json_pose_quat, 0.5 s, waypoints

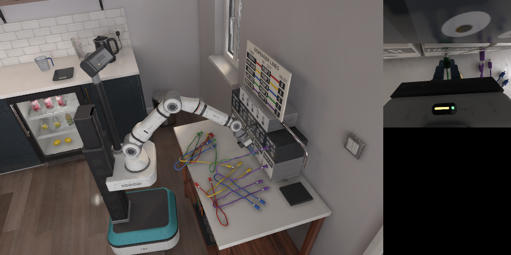R 766 -127 852, 48 -24 -85, 14 -93 34, 14. Base. Camera 334 -1244 1997, 6 78 -63, 99 -12 -6
{"arm": {"position": [0.766, -0.127, 0.852], "rotation": [0.152, 0.954, 0.112, 0.233], "gripper": 0.014}, "base": [0.000, 0.000, 0.000]}

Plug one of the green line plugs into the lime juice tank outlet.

{"arm": {"position": [0.783, -0.124, 0.853], "rotation": [0.152, 0.953, 0.112, 0.235], "gripper": 0.000}}
